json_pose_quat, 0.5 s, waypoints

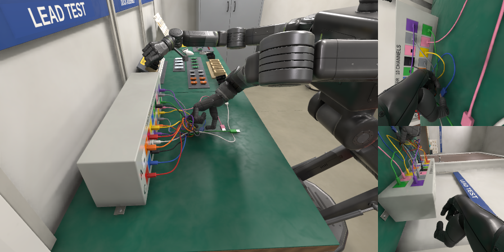R 736 -249 163, 78 27 -57, -4 93 38, 6, tips 17 32 106, 18 62 108, 6 43 74, -10 40 66, -21 39 59. L 510 30 7, 20 54 -82, -94 35 0, 14, tips 17 -26 106, 17 -68 107, 6 -43 74, -10 -40 67, -21 -39 60. Base. Camera 572 622 431, -2 -83 -56, -100 4 -2
{"right": {"position": [0.736, -0.249, 0.163], "rotation": [0.427, 0.063, 0.884, 0.182], "gripper": 0.006, "thumb": [0.017, 0.032, 0.106], "index": [0.018, 0.062, 0.108], "middle": [0.006, 0.043, 0.074], "ring": [-0.010, 0.040, 0.066], "little": [-0.021, 0.039, 0.059]}, "left": {"position": [0.510, 0.030, 0.007], "rotation": [0.247, -0.544, 0.783, 0.174], "gripper": 0.014, "thumb": [0.017, -0.026, 0.106], "index": [0.017, -0.068, 0.107], "middle": [0.006, -0.043, 0.074], "ring": [-0.010, -0.040, 0.067], "little": [-0.021, -0.039, 0.060]}, "base": [0.000, 0.000, 0.000]}

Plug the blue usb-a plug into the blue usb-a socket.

{"right": {"thumb": [0.017, 0.031, 0.107], "middle": [0.006, 0.043, 0.073]}, "left": {"position": [0.510, 0.030, -0.003]}}
